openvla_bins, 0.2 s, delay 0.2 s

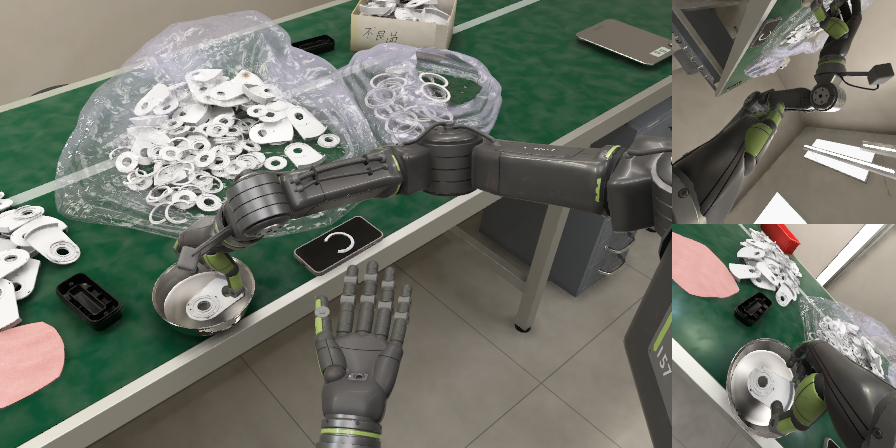R -184 87 923, 0 75 67, -79 -41 46, 36, tips 15 12 112, 15 82 113, 6 44 74, -10 40 66, -21 39 60. L 6 58 641, -6 -97 -22, -25 23 -94, 28, tips 56 -104 74, 26 -141 101, 5 -153 102, -17 -144 97, -39 -123 85. Camera 725, 0 -75 -66

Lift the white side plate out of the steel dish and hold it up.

128 132 132 128 128 128 96 128 128 128 128 128 128 128 128 128 128 128 128 128 128 128 128 128 128 128 128 128 75 128 128 128 128 128 128 128 128 128 128 128 128 128 128 128
